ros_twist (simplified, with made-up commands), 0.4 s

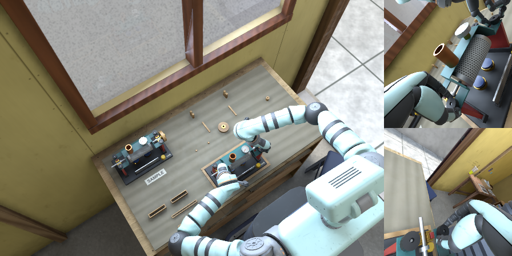R 383 -129 149, 1 0 -100, -78 -62 0, 9, tips 12 24 104, 13 52 105, 5 37 58. L 387 87 149, 0 1 -100, -93 37 0, 9, tips 13 -23 104, 13 -52 105, 5 -37 59. Base. Camera 50 435 1609, 37 -22 -90, -56 -83 -3

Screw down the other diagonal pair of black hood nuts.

right_twist: {linear: {x: 0.000, y: 0.003, z: -0.001}, angular: {x: 0.00, y: 0.01, z: -2.05}}
right_gripper: {position: 0.000}
right_thumb: {thumb_x: 0.000, thumb_y: 0.000, thumb_z: 0.000}
right_index: {index_x: 0.000, index_y: 0.000, index_z: 0.000}
right_middle: {middle_x: 0.000, middle_y: 0.000, middle_z: -0.007}
left_twist: {linear: {x: -0.006, y: 0.001, z: -0.002}, angular: {x: 0.00, y: 0.02, z: -2.07}}
left_gripper: {position: 0.000}
left_thumb: {thumb_x: 0.000, thumb_y: -0.010, thumb_z: -0.003}
left_index: {index_x: 0.003, index_y: 0.014, index_z: -0.005}
left_middle: {middle_x: 0.000, middle_y: 0.000, middle_z: -0.007}
cmd_vel: {linear: {x: 0.000, y: 0.000}, angular: {z: 0.000}}
